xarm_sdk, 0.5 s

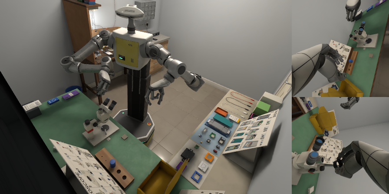R 564 66 319, 73 -14 -67, 44 85 30, 24, tips 15 30 134, 26 71 135, 6 71 135, -11 46 60. L 522 439 372, 32 15 -94, -63 77 -10, 38, tips 14 -23 134, 26 -77 135, 7 -77 135, -11 -43 71. Base. Camera 1175 669 956, -72 -31 -62, -45 89 7
right.set_servo_cartesian([563.9, 66.1, 318.9, 156.1, 43.0, 135.9])
right.set_gripper_position(199)
right.move_thumb(15.3, 30.5, 133.8)
right.move_index(26.2, 71.0, 135.2)
right.move_middle(6.0, 70.9, 134.8)
right.move_ring(-11.0, 46.3, 60.1)
left.set_servo_cartesian([521.5, 438.6, 372.1, -174.2, 19.6, -138.6])
left.set_gripper_position(311)
left.move_thumb(14.1, -23.3, 134.0)
left.move_index(25.8, -77.5, 135.1)
left.move_middle(7.0, -77.5, 135.2)
left.move_ring(-10.7, -43.4, 71.2)
base.move(0.0, 0.0, 0.0)

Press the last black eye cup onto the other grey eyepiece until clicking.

right.set_servo_cartesian([479.8, 104.9, 290.5, 154.4, 57.4, 133.9])
right.set_gripper_position(78)
right.move_thumb(17.3, 63.5, 120.8)
right.move_index(23.3, 52.9, 129.3)
right.move_middle(5.6, 54.1, 127.9)
right.move_ring(-11.0, 46.2, 60.4)
left.set_servo_cartesian([521.4, 438.9, 371.7, -174.2, 19.6, -138.6])
left.move_thumb(14.0, -23.1, 134.0)
left.move_index(25.8, -78.0, 135.1)
left.move_ring(-10.6, -43.5, 70.6)
